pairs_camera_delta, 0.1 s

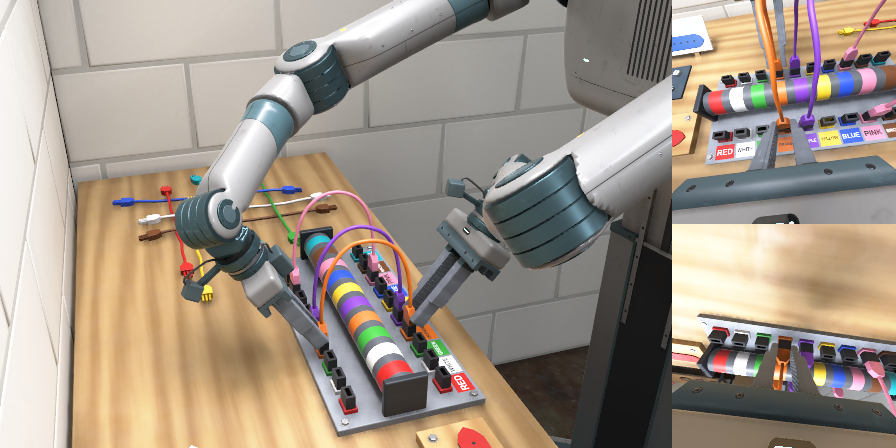R -32 166 1099, 53 66 52, -29 -44 85, 23. L 127 139 1141, -59 78 20, -29 -45 84, 23. Base. Camera 710, -1 -89 -46

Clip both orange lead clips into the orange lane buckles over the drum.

R: position x=-1 y=-1 z=-1 rotation rx=-0.2 ry=-0.1 rz=+0.3 grip=-23 | L: position x=+0 y=+0 z=-1 rotation rx=-0.1 ry=+0.1 rz=-0.2 grip=-23 | base forward=+0 left=+0 turn_left=+0.0
